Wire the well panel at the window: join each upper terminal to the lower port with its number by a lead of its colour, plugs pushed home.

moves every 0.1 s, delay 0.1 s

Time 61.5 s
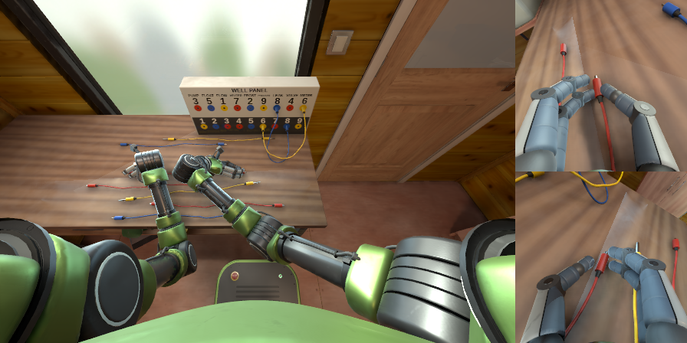C557 R477652357583554516541462417018t500482645i512519647m488515646e505633282 L362653357416554501525538589009t500507645i512476647m488486647e433651268 E500556

Rt500516496m500490497
Rt500513496m500481493
Rt500512496m500478491
Rt500513496
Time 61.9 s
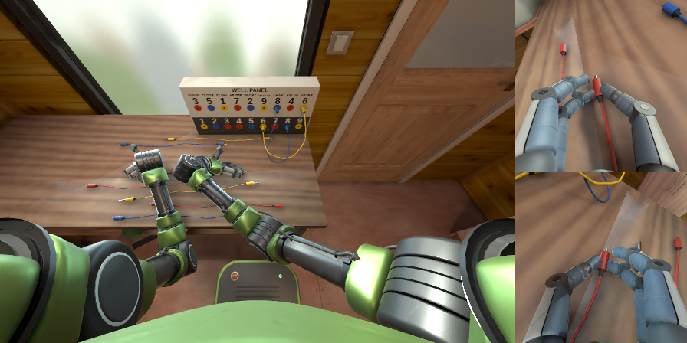C557 R477653357582554516541462417009t500492644i512524647m488514647e505633281 L362653357416554501525538589009t500507645i512476647m488486647e433651268 E500556

hold
hold
hold
R502497498500499500500 L500496499
R502492497500498500500 L500491498500501500500
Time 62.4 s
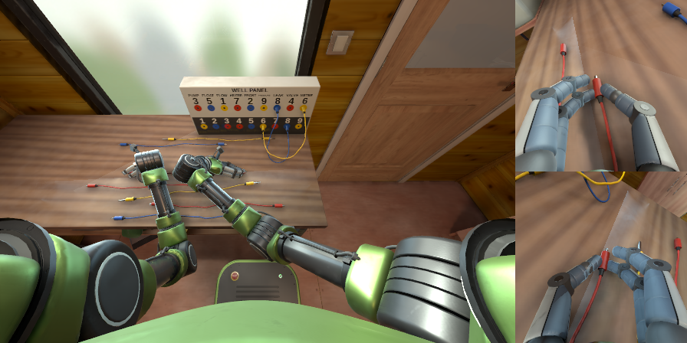C557 R477653357582554516541462417009t500493645i512524647m488514648e505633281 L362653357416554501525538589009t500507645i512476647m488486647e433651267 E500556

R501485495500495500500 L501483495500505500500
R499478491500491500500 L503478491500509500500
R498478487500487500500 L505477488500513500500
R497480485501485500500 L506480486500515500500
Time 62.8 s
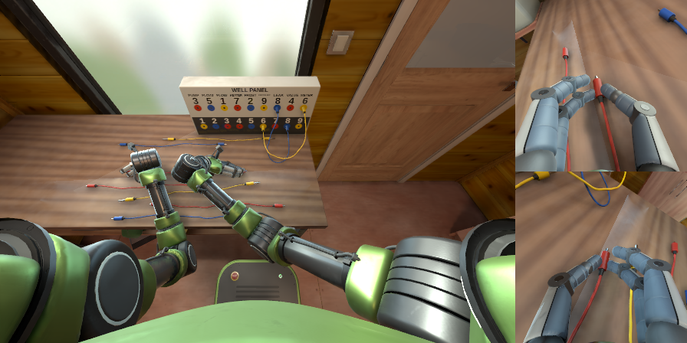C557 R477649355582555519545462419009t500493646i512524647m488514648e506634279 L362649356416554504529538588009t500508645i512476647m488487647e433651266 E500556

R497485486501486500500 L505484487500515500500
R498490489500488500500 L505490489500512500500
R499494493 L503493493500508500500
hold
